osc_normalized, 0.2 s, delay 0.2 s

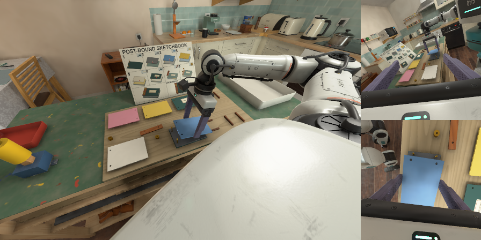R 340 -333 71, 7 18 -98, 91 -42 -2, 105. L 439 195 251, -4 -100 -7, -96 6 -27, 128. Base. Head -45 46. Camera 127 -57 462, 49 -49 -72, -70 -71 0

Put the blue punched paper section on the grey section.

[0.030, 0.042, 0.001, -0.085, 0.016, 0.021, -0.48, 0.000, 0.000, 0.000, 0.000, 0.000, 0.000, -1.00, 0.000, 0.000, 0.000, 0.000, 0.000]
